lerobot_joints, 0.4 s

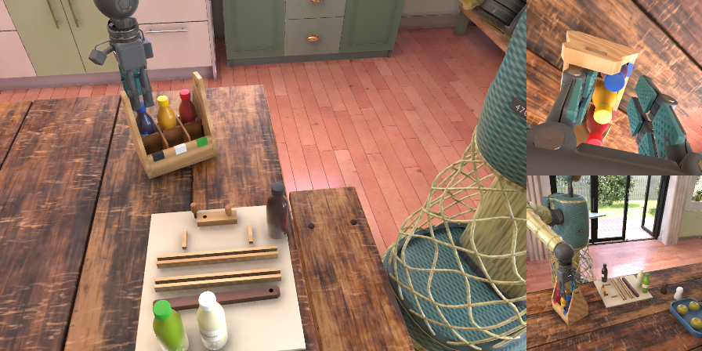R joints 122 39 34 71 -54 -68 9, 899 -454 185, 3 0 -100, 8 -100 0, 47. Torso joints 588. Camera 941 412 741, -27 -65 -71, -92 39 0
{"j1.pos": 122.3, "j2.pos": 38.5, "j3.pos": 34.3, "j4.pos": 71.2, "j5.pos": -53.8, "j6.pos": -68.2, "j7.pos": 8.7, "grip.pos": 42, "t1.pos": 588.0}

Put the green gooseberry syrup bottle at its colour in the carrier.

{"j1.pos": 126.8, "j2.pos": 36.7, "j3.pos": 36.0, "j4.pos": 69.8, "j5.pos": -52.2, "j6.pos": -74.5, "j7.pos": 9.4, "grip.pos": 39, "t1.pos": 587.8}
